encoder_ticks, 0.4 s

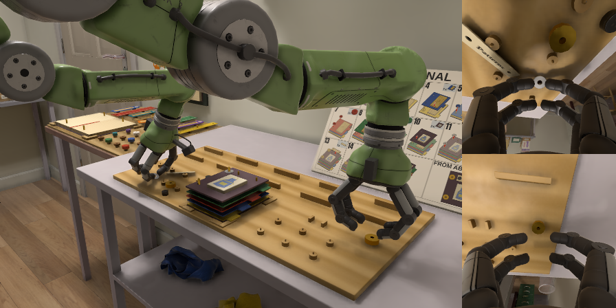R joints 12 -16 66 35 143 110 -145, 458 -283 844, -9 -1 -100, 13 -99 0, 32, tips 18 -24 131, 18 24 131, -18 24 130, -18 -23 131. L joints -8 -28 53 61 17 -119 64, 377 256 825, -12 41 -90, -96 -29 0, 14, tips 18 16 131, 18 -14 130, -18 -10 129, -18 11 129. Torso joints 810. Base. Camera -100 -529 1183, 66 68 -33, 71 -70 -2
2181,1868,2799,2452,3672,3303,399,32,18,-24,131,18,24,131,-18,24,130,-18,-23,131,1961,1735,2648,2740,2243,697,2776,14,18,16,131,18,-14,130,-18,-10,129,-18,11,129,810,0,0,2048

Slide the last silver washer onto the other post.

2181,1864,2810,2442,3674,3300,400,32,18,-24,131,18,24,131,-18,23,130,-18,-23,131,1931,1693,2691,2794,2329,633,2829,0,18,14,130,18,-11,129,-18,-10,129,-18,11,129,809,0,0,2048
